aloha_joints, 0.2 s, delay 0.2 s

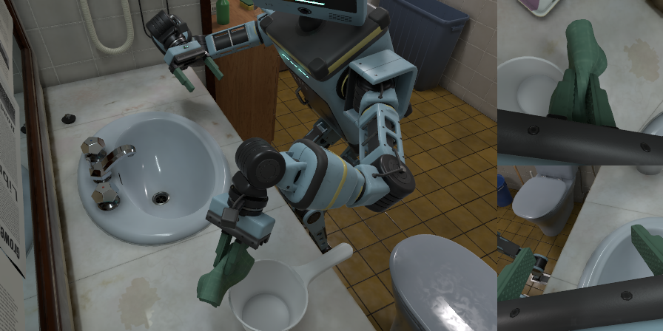R joints 99 23 -39 98 -66 88 -47, 464 -19 1053, -32 80 -51, 89 44 13, 110. L joints 116 59 -56 77 -121 94 37, 635 540 1017, 44 25 -86, 49 -87 0, 14. Torso joints 334. Camera 760 892 1631, -31 -65 -69, -91 42 1
[2.022, 1.035, -0.975, 1.340, -2.111, 1.637, 0.654, 0.12, 1.724, 0.408, -0.673, 1.704, -1.160, 1.545, -0.822, 1.00, 0.334]

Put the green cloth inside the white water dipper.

[1.996, 1.216, -0.961, 1.469, -2.008, 1.705, 0.691, 0.09, 1.719, 0.409, -0.675, 1.703, -1.161, 1.544, -0.826, 1.00, 0.335]
